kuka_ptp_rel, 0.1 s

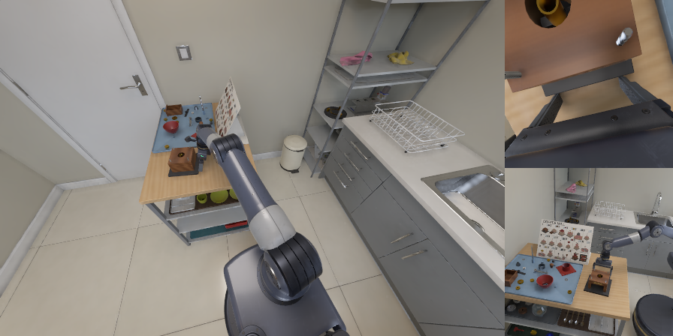R joints -8 82 25 17 67 -73, 740 151 16, 7 28 -96, 96 -27 0, 110. Torso joints 546. Base. Camera 13 123 748, 60 -24 -77, -38 -93 0

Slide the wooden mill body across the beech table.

; hold
